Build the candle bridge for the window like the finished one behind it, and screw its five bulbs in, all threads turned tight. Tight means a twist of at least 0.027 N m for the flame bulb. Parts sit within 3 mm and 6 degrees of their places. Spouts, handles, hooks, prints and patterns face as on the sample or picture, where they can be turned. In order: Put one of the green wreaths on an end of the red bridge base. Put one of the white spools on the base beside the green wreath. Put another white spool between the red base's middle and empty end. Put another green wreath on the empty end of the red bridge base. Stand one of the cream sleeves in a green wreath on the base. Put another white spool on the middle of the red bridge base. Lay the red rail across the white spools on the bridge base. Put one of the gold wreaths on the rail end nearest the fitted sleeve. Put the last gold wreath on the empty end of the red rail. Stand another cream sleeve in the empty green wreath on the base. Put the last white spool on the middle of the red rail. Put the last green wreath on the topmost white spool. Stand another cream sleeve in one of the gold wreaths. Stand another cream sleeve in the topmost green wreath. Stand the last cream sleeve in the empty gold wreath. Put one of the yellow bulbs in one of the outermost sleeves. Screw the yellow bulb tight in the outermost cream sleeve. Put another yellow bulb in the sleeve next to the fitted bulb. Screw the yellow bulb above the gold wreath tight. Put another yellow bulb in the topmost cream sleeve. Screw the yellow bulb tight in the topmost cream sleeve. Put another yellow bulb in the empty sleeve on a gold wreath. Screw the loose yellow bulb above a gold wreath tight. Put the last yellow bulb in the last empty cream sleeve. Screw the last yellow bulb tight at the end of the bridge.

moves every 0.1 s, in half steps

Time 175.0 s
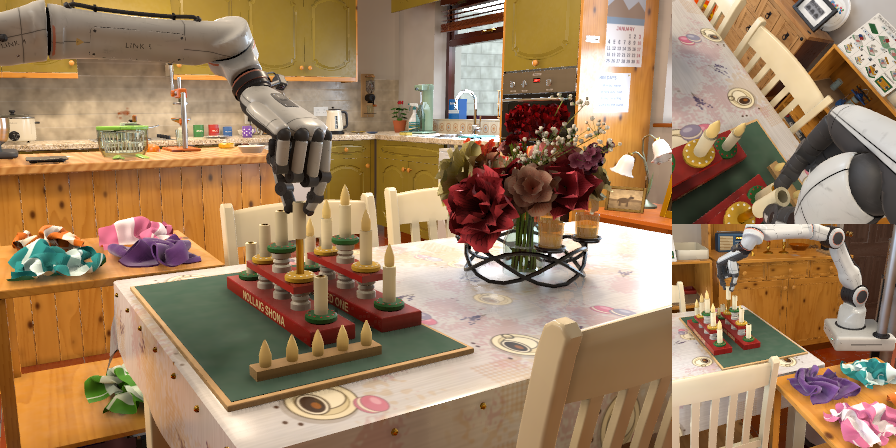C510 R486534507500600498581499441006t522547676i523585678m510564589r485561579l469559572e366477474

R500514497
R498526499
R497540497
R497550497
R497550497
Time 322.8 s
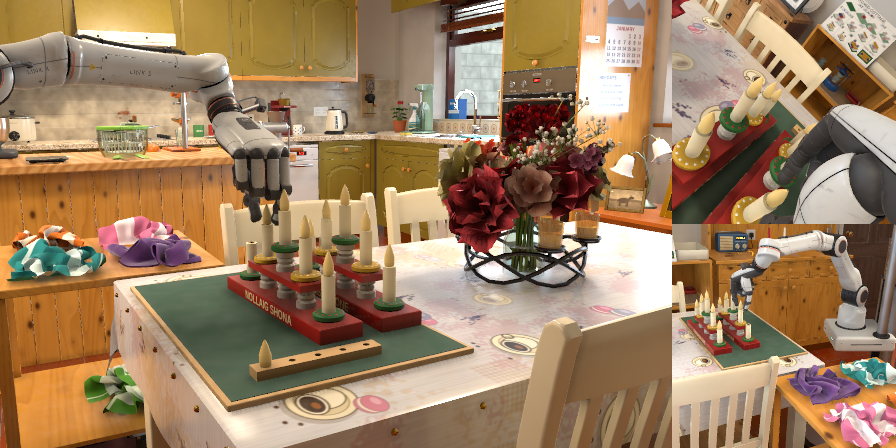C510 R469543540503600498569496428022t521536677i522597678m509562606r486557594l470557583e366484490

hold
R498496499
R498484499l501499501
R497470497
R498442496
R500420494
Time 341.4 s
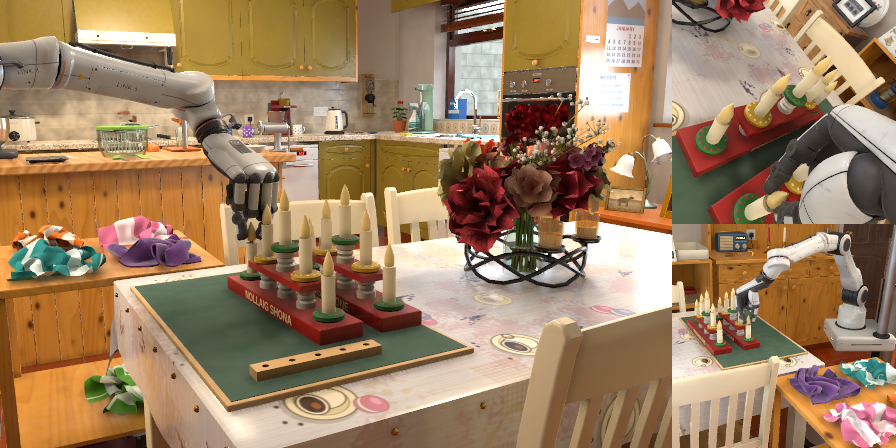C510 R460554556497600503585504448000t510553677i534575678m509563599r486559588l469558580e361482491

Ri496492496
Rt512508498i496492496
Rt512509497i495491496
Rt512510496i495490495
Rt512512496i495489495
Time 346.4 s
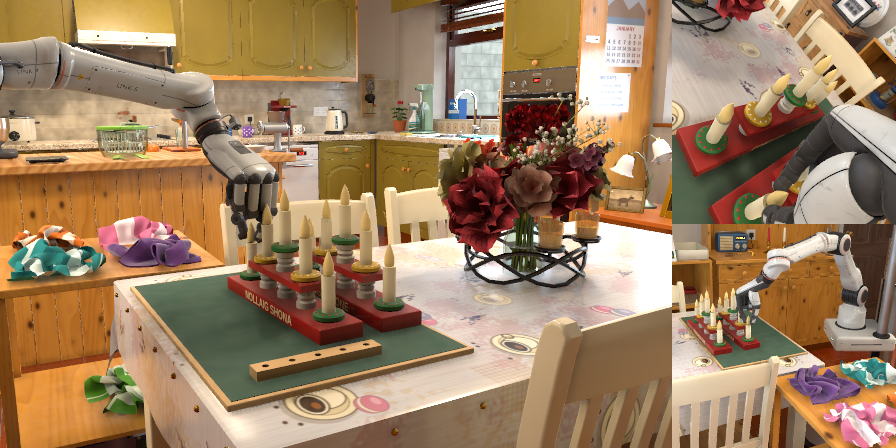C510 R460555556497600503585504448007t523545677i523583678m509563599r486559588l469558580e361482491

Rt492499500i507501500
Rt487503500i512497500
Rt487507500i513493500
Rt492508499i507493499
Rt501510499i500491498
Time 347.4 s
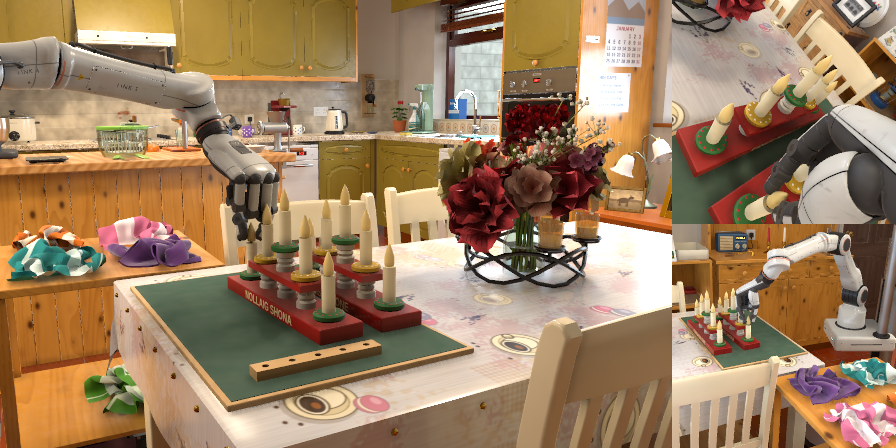C510 R460555556497600503585504448000t511552677i534576678m509563599r486559588l469558580e361482491

Rt511509497i495491496
Rt512510496i495490495
Ri496489495
Rt511513496i496488495
Rt510514496i497488496
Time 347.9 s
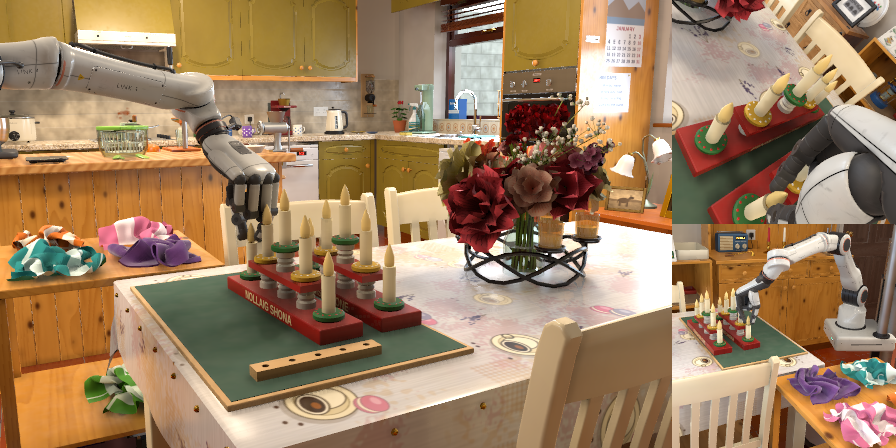C510 R460555556497600503585504448001t517548677i527579678m509563599r486559588l469558580e361481491

hold
Rt503499499i499502500
Rt501496500i499505500
R500498500t500496500i501505500
Rt495498500i505503500
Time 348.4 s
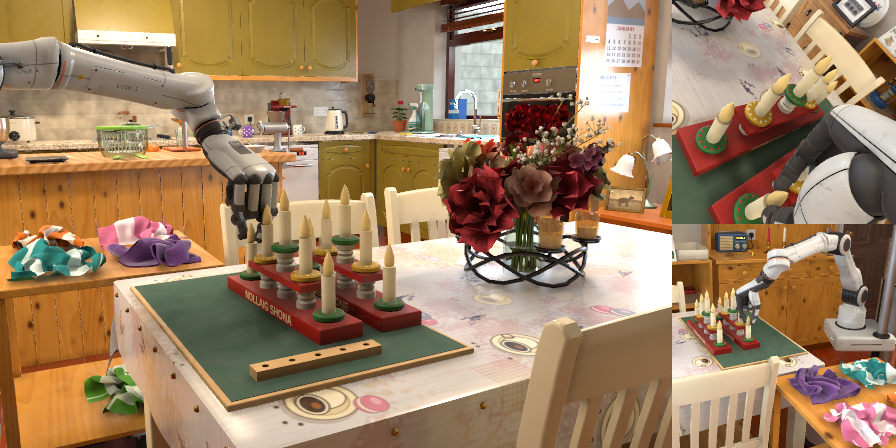C510 R460555556497600503585504448007t522545677i523583678m509563599r486559588l469558580e361482491

Rt489501500i510499500
Rt486505500i513495500
Rt489508500i509493500
Rt497509499i503492499
Rt506511498i497489497
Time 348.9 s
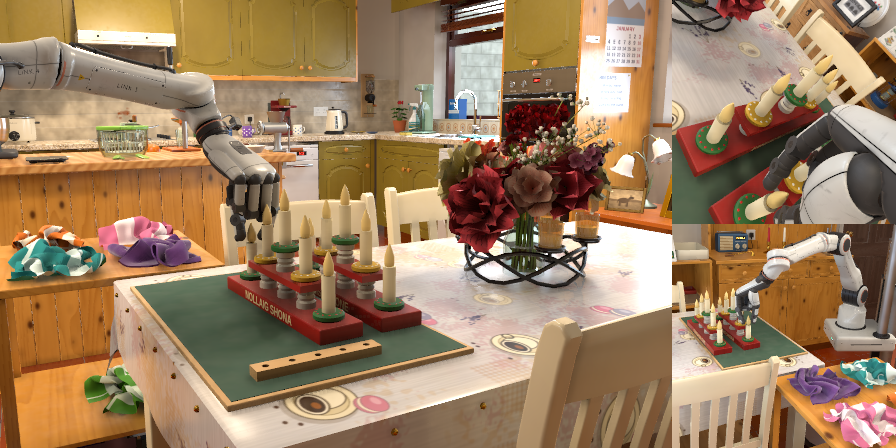C510 R460555556497600503585505448000t507551677i537578678m509563599r486559588l469558580e362482491

Rt510513498i494487496
Rt511508499i495491497
Rt511507499
Rt512508498i496492496
Ri496491496
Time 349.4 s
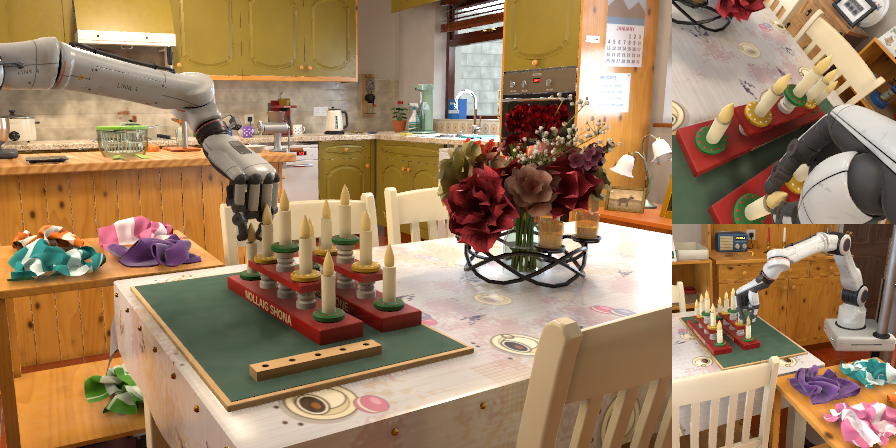C510 R460555556497600503585505448000t512552677i533576678m509563599r486559588l469558580e361482491

Rt512510497i495491496
Rt512511496i494490495
Rt513512496
Ri496488495
hold
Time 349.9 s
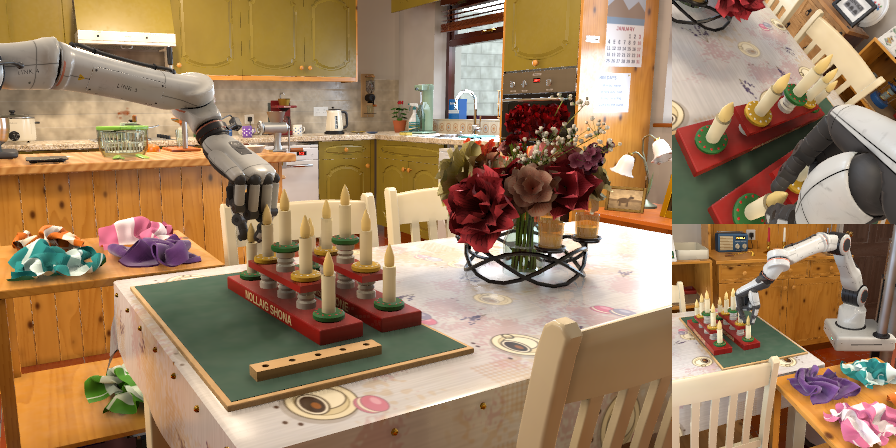C510 R460555556497600503585505448002t519548677i526580678m509563599r486559588l469558580e361482491

Rt503500499i498501500
Rt502497499i500504500
Rt502496499i500505500
R498498499t498497500i503504500
Rt491500500i508501500
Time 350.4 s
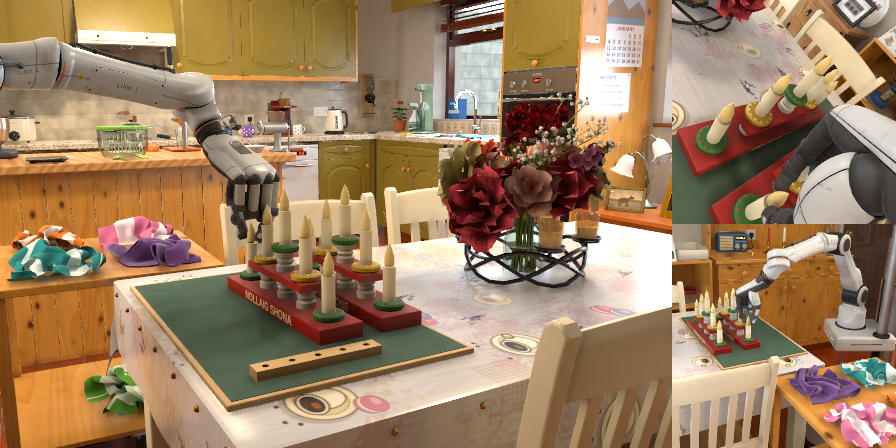C510 R460555556497600503585504448008t523544676i523584678m509563599r486559588l469558580e361482491

Rt486504500i512496500
Rt487507500i512493500
Rt494508500i506492500
Rt503510499i499490498
Rt509513498i494487496
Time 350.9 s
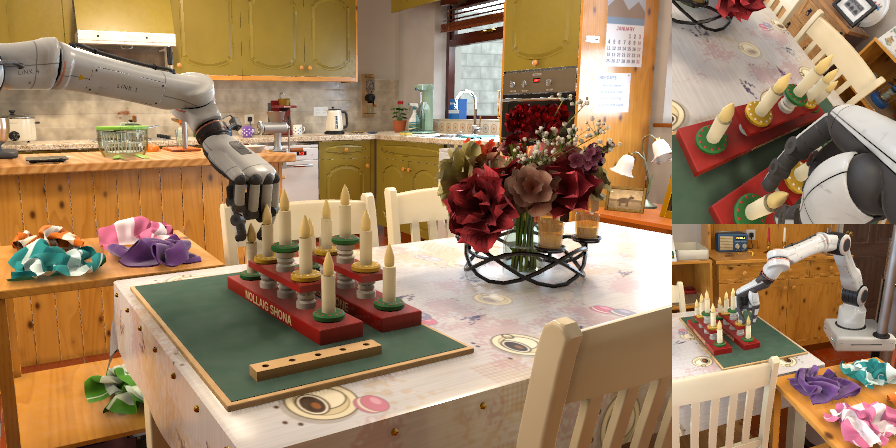C510 R460555556497600503585505448000t508552676i537576677m509563599r486559588l469558580e361482491

Rt510512498i494488496
Rt511508499i495492497
hold
Rt512508498i496492496
Rt512509497i495491496
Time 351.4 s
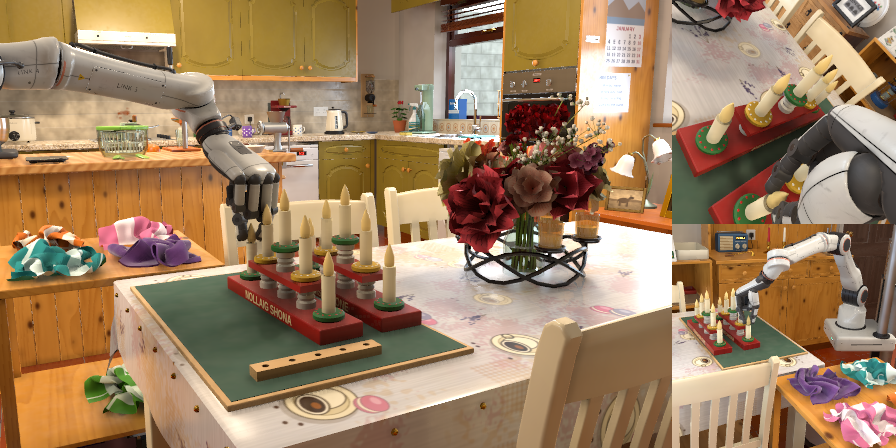C510 R460555556497600503585505448000t512551677i533577678m509563599r486559588l469558580e361482491

Rt512510496i495490495
Rt511512496i495489496
Rt511513496i496489496
hold
Rt508515495
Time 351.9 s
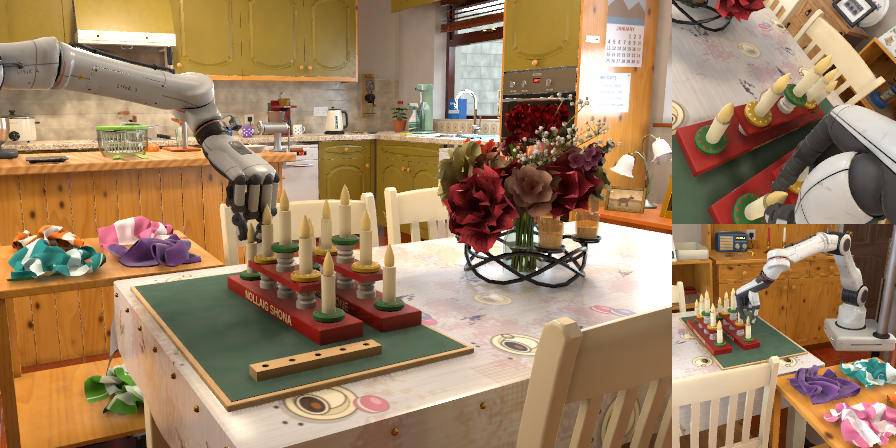C510 R460555556497600503585504448002t520548677i525580678m509563599r486559588l469558580e361482491

Rt502498499i499503500
Rt501496499i499505499
Rt499496500i501505500
R498498499t494499500i506502500
Rt488503500i511498500
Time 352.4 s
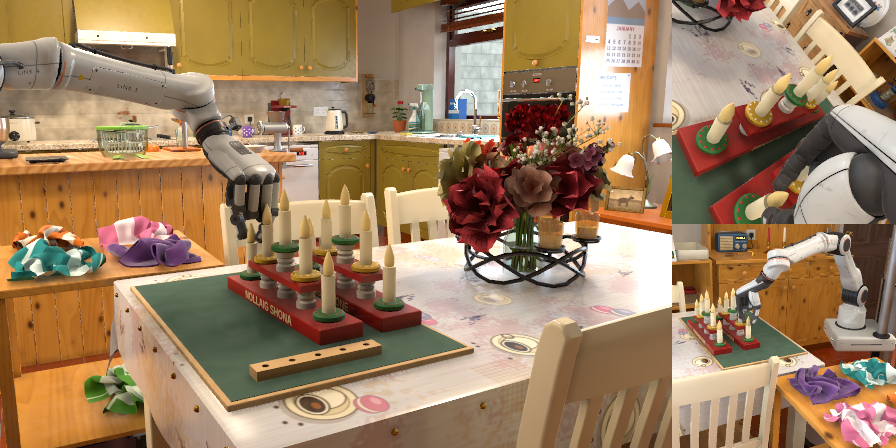C510 R460555556497600503585504448009t520543677i525585678m509563599r486559588l469558580e361482491

Rt486506500i512494500
Rt491507500i509493500
Rt499509499i501492499
Rt507512499i496489497
Rt510513498i493487496
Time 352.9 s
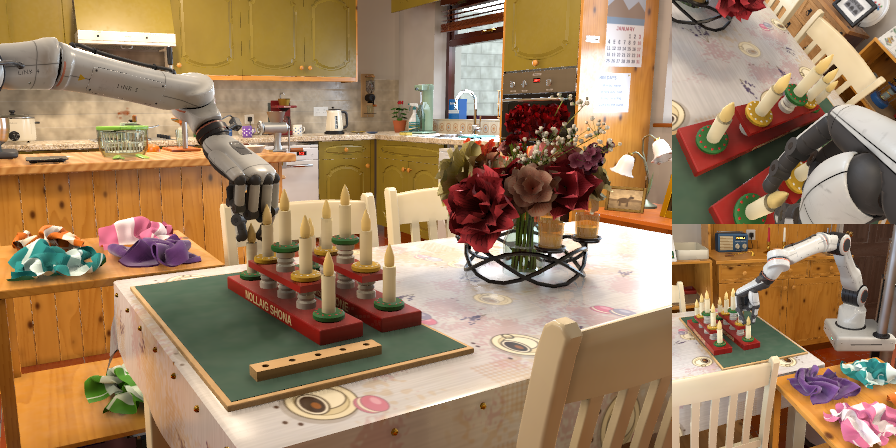C510 R460555556497600503585505448000t509553676i536575677m509563599r486559588l469558580e361482491

Rt511508499i495491497
Rt511507499
Rt511508498i496491496
Rt512509497i496491496
Ri495490495
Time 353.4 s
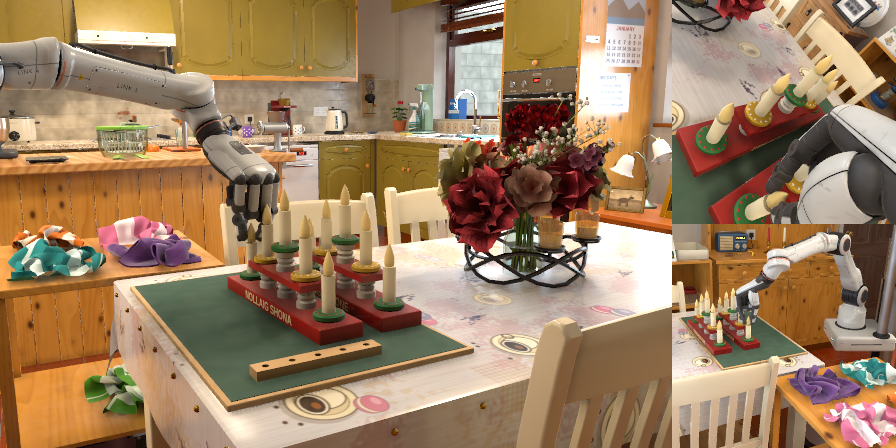C510 R460555556497600503585505448000t513551677i532577678m509563599r486559588l469558580e361482491

Rt512511496i495490495
Rt511513496i495489495
Rt510514495
hold
Rt503499499i499501500
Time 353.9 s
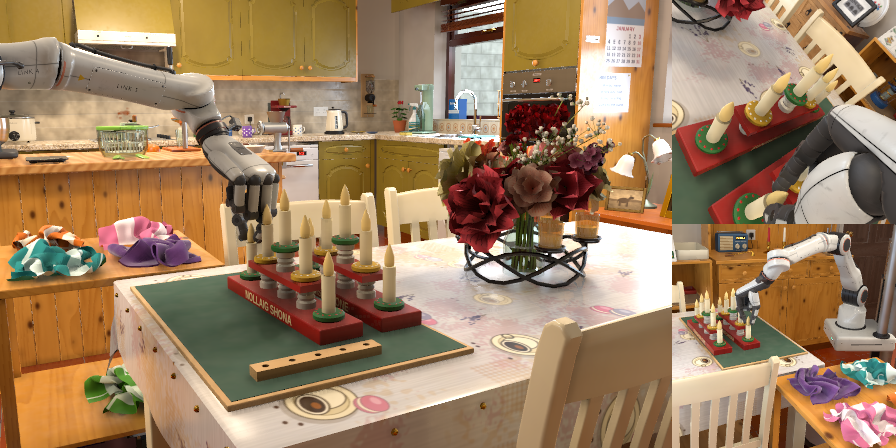C510 R460555556497600503585504448002t521548677i524580678m509563599r486559588l469558580e361482491

Rt501496499i499505500
Rt501496500i500505500
R498498499t497498500i504503500
Rt490501500i509500500
Rt486505500i512495500
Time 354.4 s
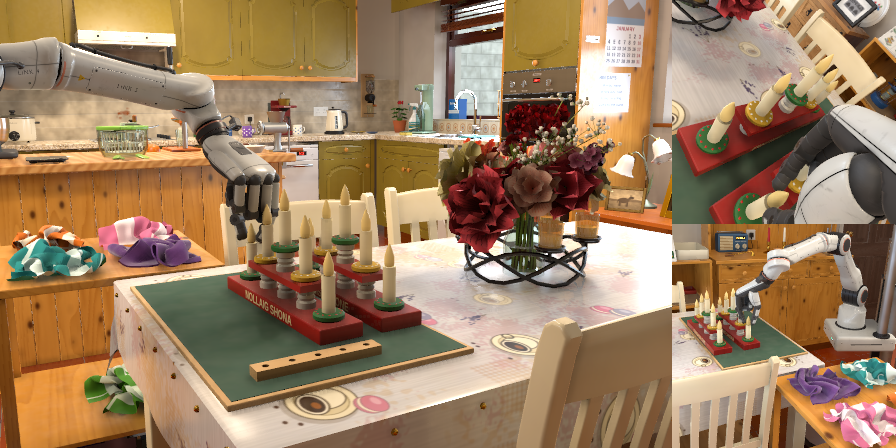C510 R460555556497600503585505448009t518544676i528585678m509563599r486559588l469558580e361482491

Rt487507500i511493500
Rt496508500i505492500
Rt504511499i498490498
Rt510513498i494487496
Rt511508499i494491497
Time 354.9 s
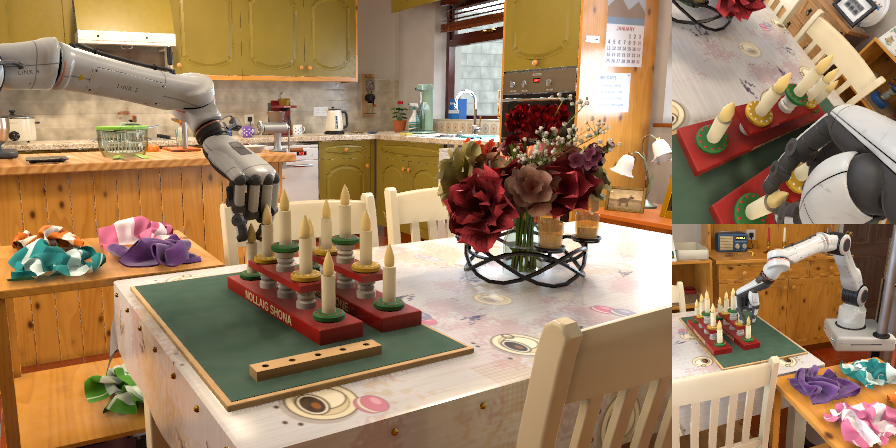C510 R460555556497600503585505448000t509554676i536575678m509563599r486559588l469558580e361482491

Rt511507499
Rt511508498
Rt511509498i496491496
Rt511510497i495491495
Rt512511496i495490495
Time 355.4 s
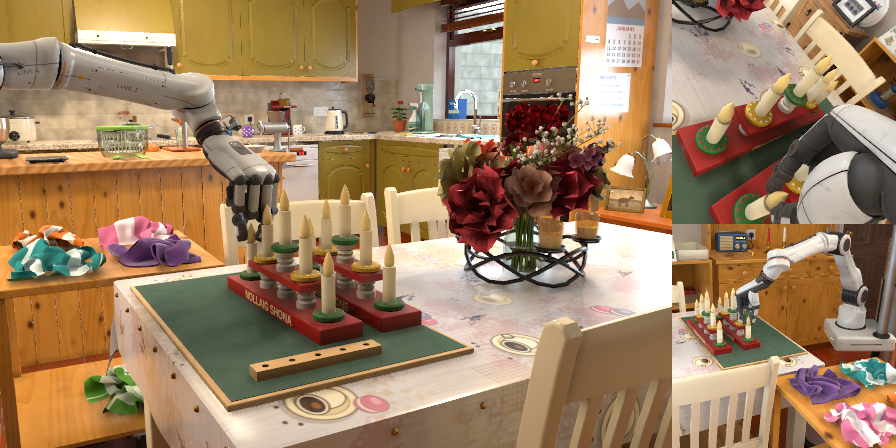C510 R460555556497600503585504448000t514550677i531578678m509563599r486559588l469558580e361482491

Rt511512496i495489495
Rt511513495i496488495
hold
Rt504500499i498501500
Rt501498500i499503500
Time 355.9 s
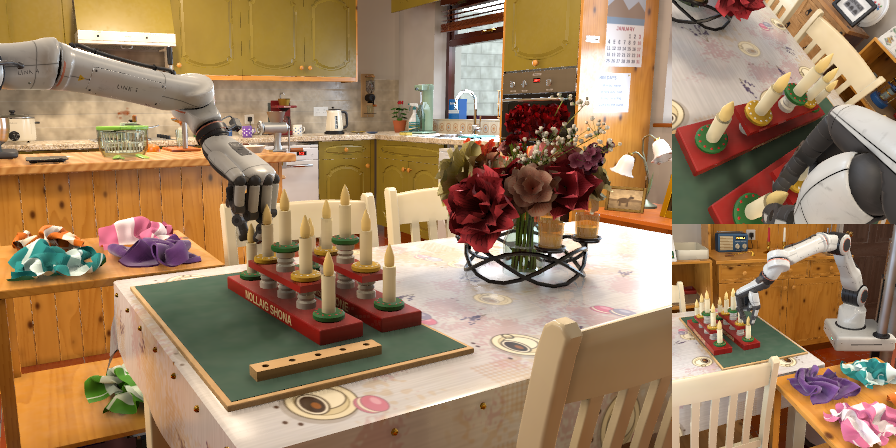C510 R460555556497600503585504448003t522547677i523581678m509563599r486559588l469558580e361482491

Rt500496500i499505500
R498498499t498497500i502503500
Rt492499500i507501500
Rt487504500i512497500
Rt487507500i513494500
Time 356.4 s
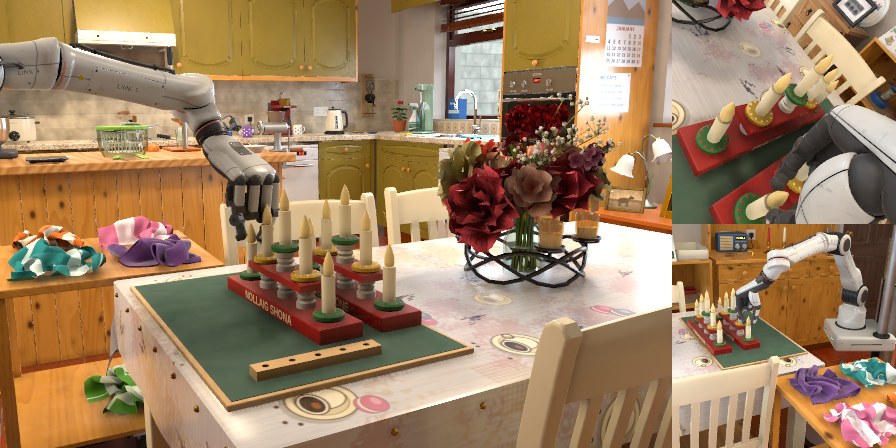C510 R460555556497600503585505448008t515544677i530584678m509563599r486559588l469558580e361482491

Rt493508500i508493500
Rt501509499i500491498
Rt508512498i494488496
Rt510512498i493487496
Rt511508499i496491498
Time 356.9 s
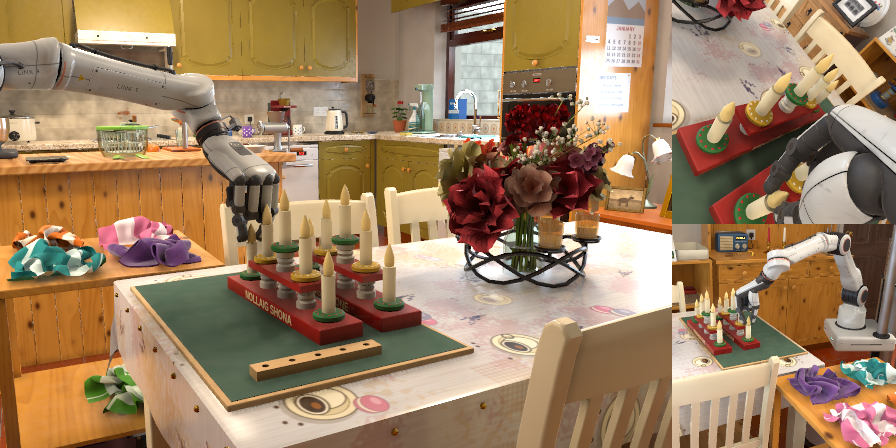C510 R460555556497600503585505448000t510553676i534575677m509563599r486559588l469558580e361482491

Ri496492497
Rt511508498
Rt511509497i495491495
Rt512510496i495490495
Rt512511496i495490495
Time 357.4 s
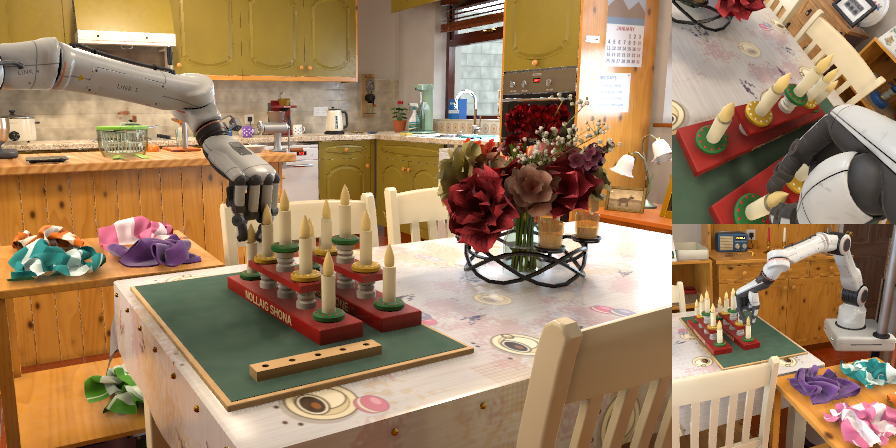C510 R460555556497600503585504448000t514550677i531578678m509563599r486559588l469558580e361482491

Rt512513496i496489496
Ri497488496
hold
R498498499t503499499i498502500
Rt501496499i499505500
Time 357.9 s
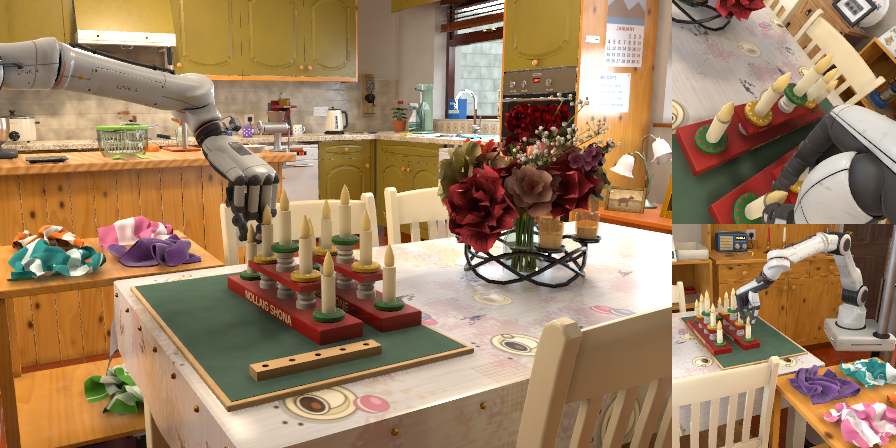C510 R460555556497600503585504448003t522547677i523581678m509563599r486559588l469558580e361482491

Rt500496499i500505499
Rt495498500i505503500
Rt489502500i510499500
Rt486506500i513495500
Rt490508500i510493500
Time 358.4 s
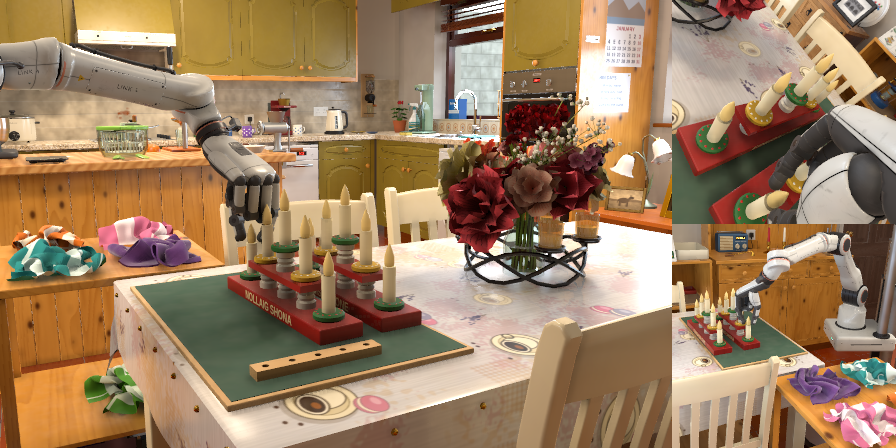C510 R460555556497600503585505448006t512546676i533583678m509563599r486559588l469558580e361482491

Rt497508500i503492499
Rt505511499i496489498
Rt510512498i494487496
Rt511508499i495491497
Rt511507499
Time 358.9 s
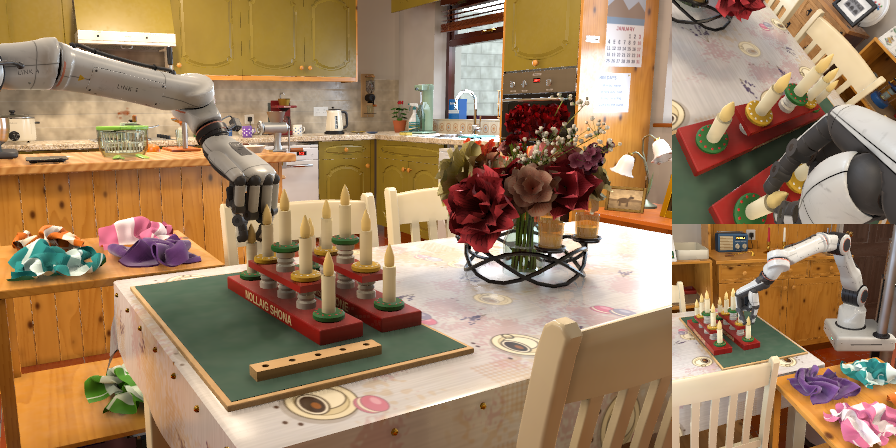C510 R460555556497600503585505448000t510554677i535575678m509563599r486559588l469558580e361482491

Rt511507498i495491496
Rt511508497
Rt512509497i495490496
Rt512511496i495490495
Rt513512496i495490495
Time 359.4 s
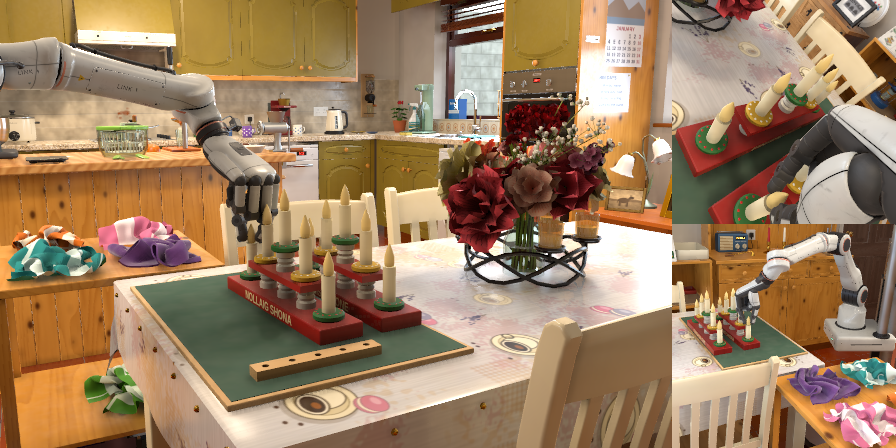C510 R460555556497600503585504448000t514550676i529578678m509563599r486559588l469558580e361482491

Rt513513496
Ri498488496
Rt508498500i498502500
R499496502t507495500i499505500
Rt506494500i500506500
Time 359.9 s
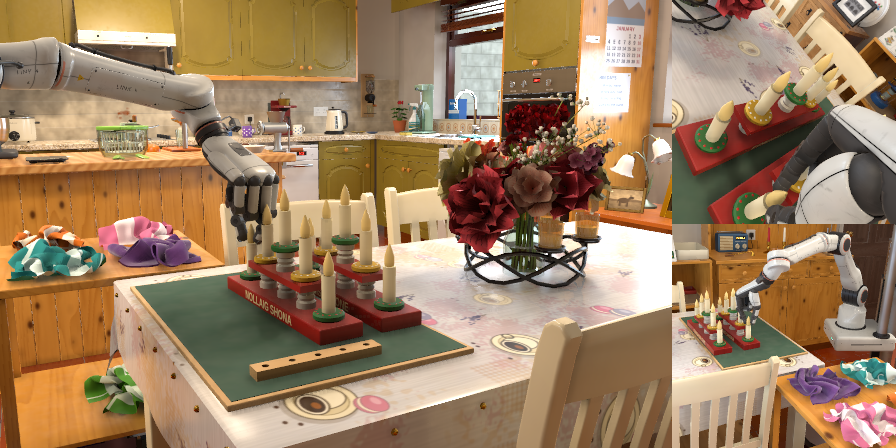C510 R459555556497600503585505448005t521546676i523582678m509563599r486559588l469558580e361481491

Rt499497500i503503500
Rt491500500i508500500
Rt486504500i512496500
Rt487507500i512494500
Rt494508500i506493500
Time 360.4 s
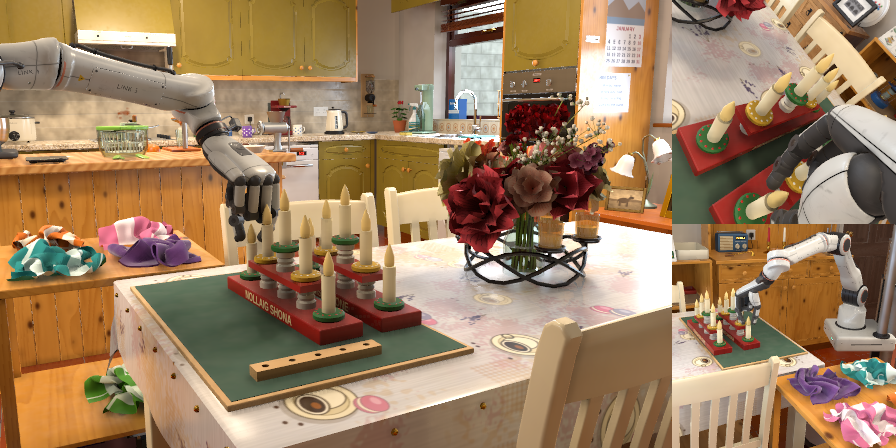C510 R460555556497600503585505448006t511546676i534583678m509563599r486559588l469558580e361482491

Rt503510499i499490498
Rt509513498i494487496
Rt510512498i494487496
Rt511507499i496491497
Ri495492497
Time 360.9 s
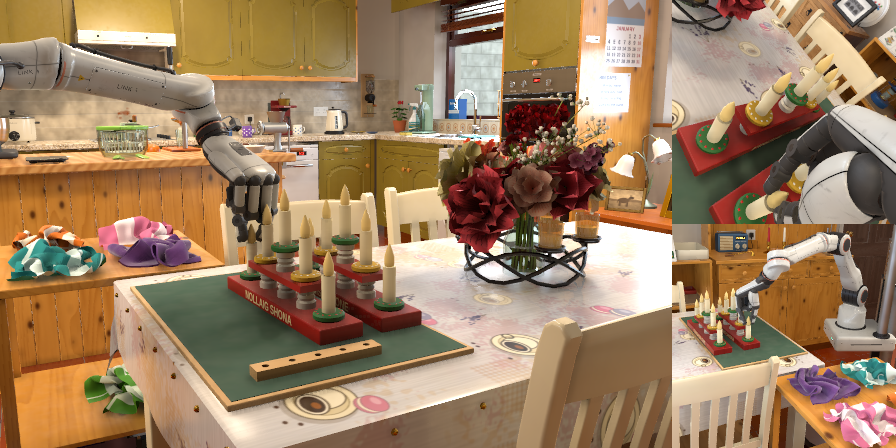C510 R460555556497600503585504448000t510554676i535575678m509563599r486559588l469558580e361482491

Rt512508498i495492496
Rt513508498i495492496
Rt514509497i495491495
Rt516509497i495490496
Ri495489496
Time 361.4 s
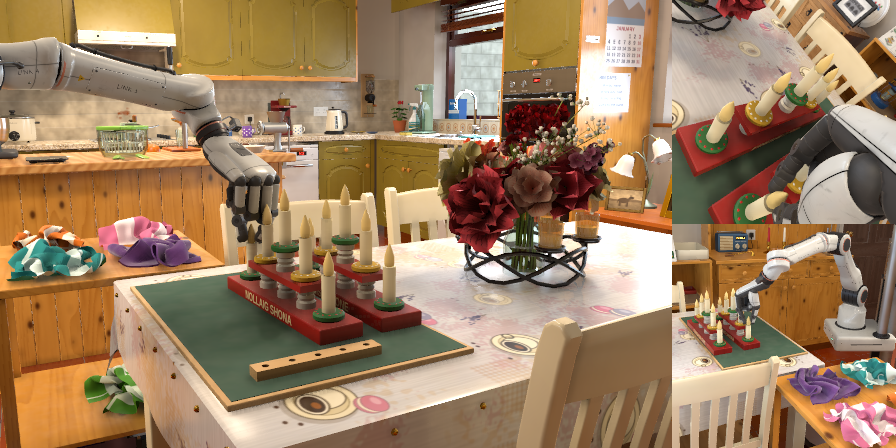C510 R460556556497600503585504448000t512552675i528578678m509563599r486559588l469558580e361481491

Rt515510497
Rt514511497
Rt509505498i500493497
Rt508496500i499502499
Rt506490501i499507500
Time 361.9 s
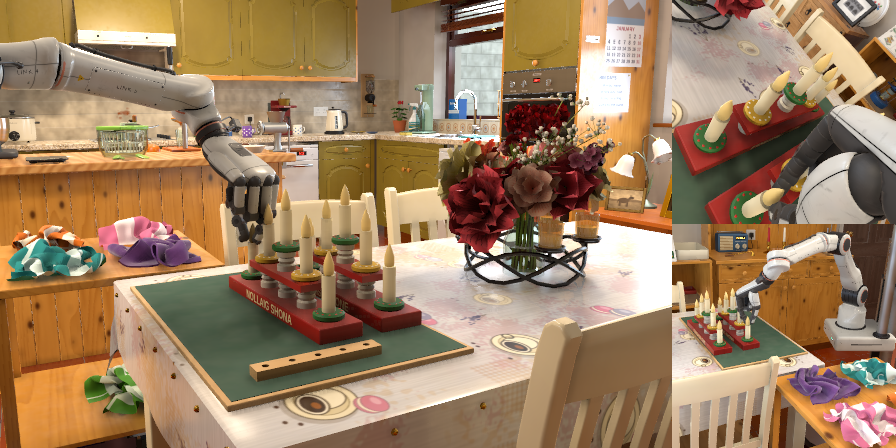C510 R460556555497600503585504448000t518552675i523579677m509563599r486559588l469558580e361482491

hold
Rt502495501
hold
hold
hold
Rt499502500i499502500m500500503r500499502l500499501
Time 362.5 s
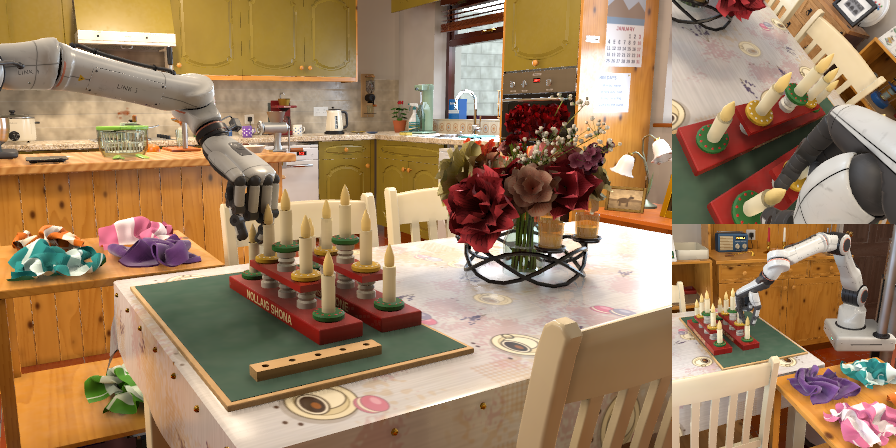C510 R460555556497600503585505448010t523543676i522585678m509563599r486559588l469558580e361482491

Rm499498506r500500503l500500502
Rt499502500r500500503l500500502
Rt499495500i499508500m500500503r500500503l500500502
Rt499489500i499513500m500501501r500499502
Rt500484500i500517500l501499501
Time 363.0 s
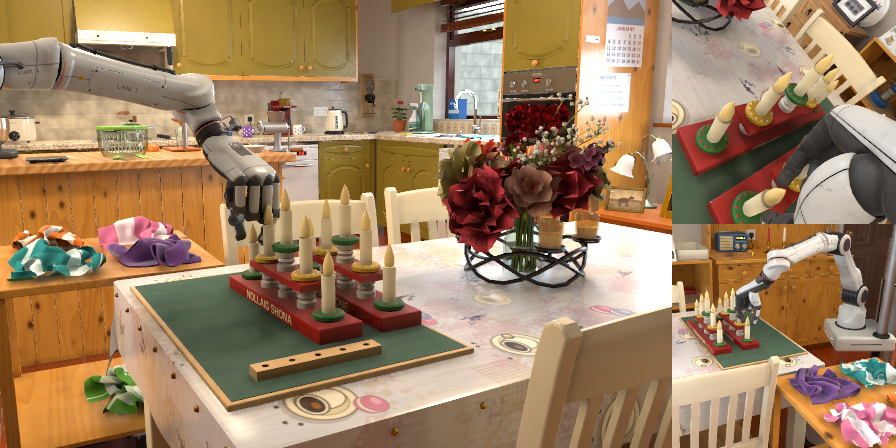C510 R460555556497600503585505448021t521537676i521596678m509562605r486558593l469557583e361482491

Rt500486500i500514500r500499501l501499501
Rr500499501
Rl501499501
hold
hold
R498490499
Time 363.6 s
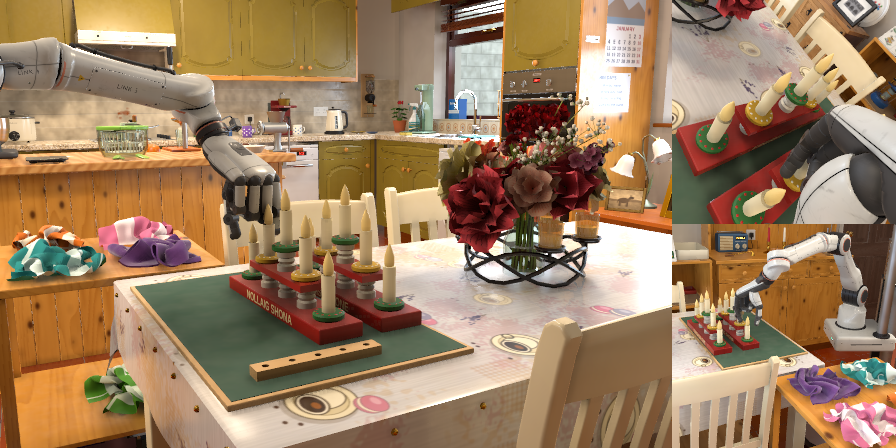C510 R460555556497600503585505448038t521526676i522607678m509562605r486557594l470556584e361482491

R498478499
R497460497
R498440499
R492430494
R480432486
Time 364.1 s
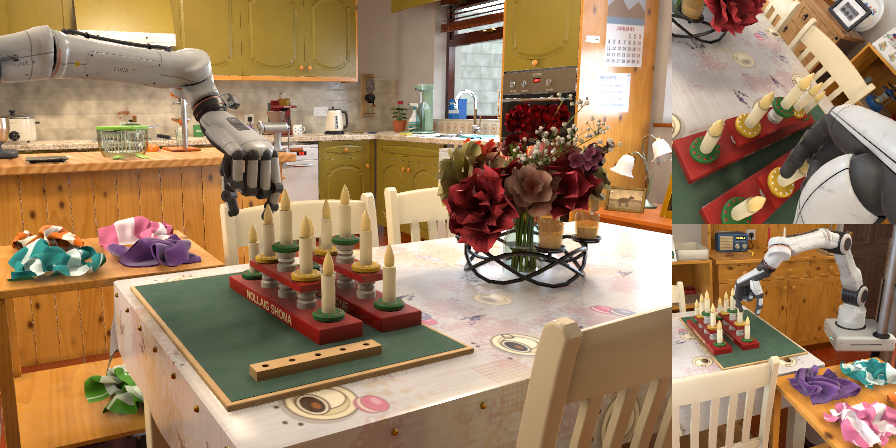C510 R459544556497600503585504448038t521526676i522607678m509562605r486557594l470556584e361481490

R461434478
R443430468
R432432460
R425434455
R422440452
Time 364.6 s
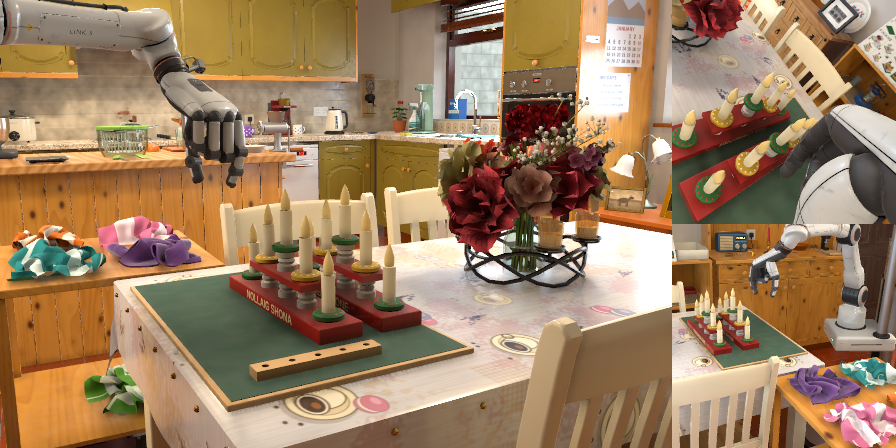C510 R444526547497600504585504448038t521526676i521607678m509562605r486557594l470556584e349471479

R420442453
R425450455
R430458459
R445472466
R464488477
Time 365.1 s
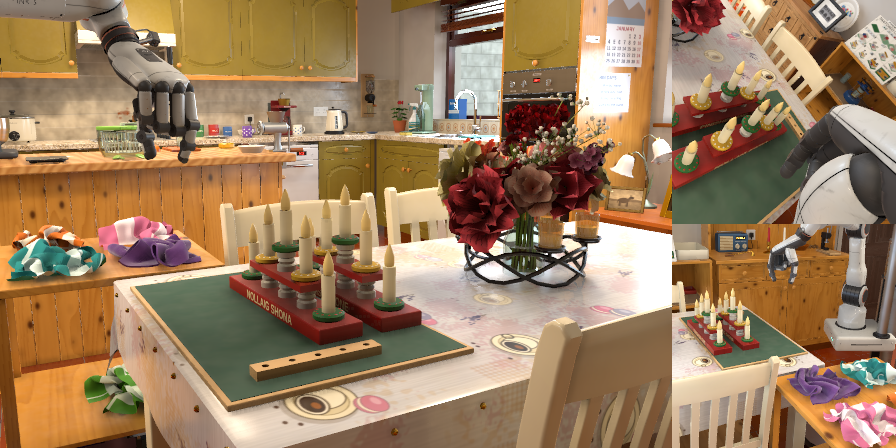C510 R424513536498600504585504448038t521526676i521607678m509562605r486557594l470556584e335465465

R482500487
hold
hold
R500498497
hold
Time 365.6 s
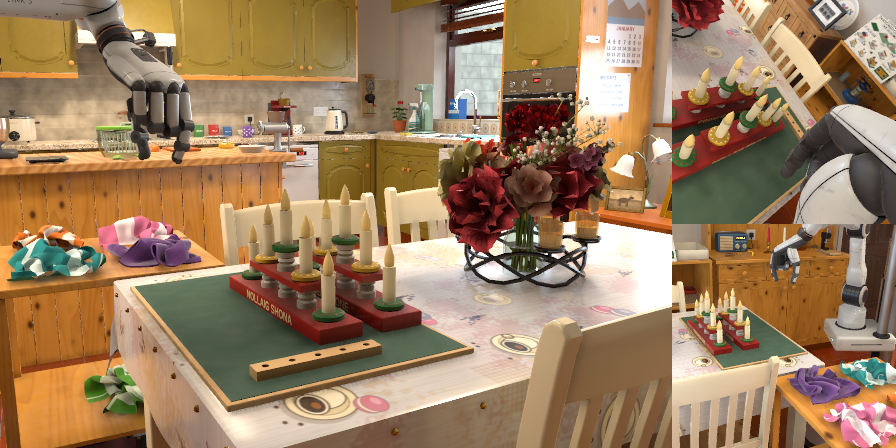C510 R422514535497600503585505448038t521526676i522607678m509562605r486557594l470556584e334464463

hold
hold
hold
hold
hold
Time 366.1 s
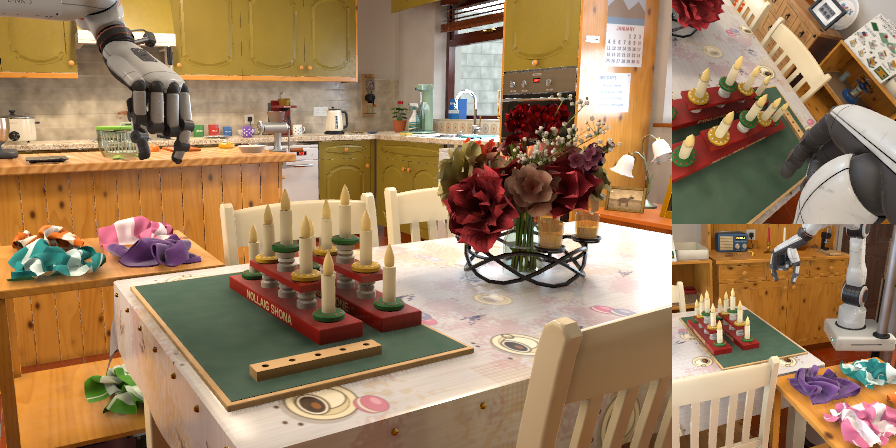C510 R422514535497600503585505448038t521526676i522607678m509562605r486557594l470556584e334464463

done
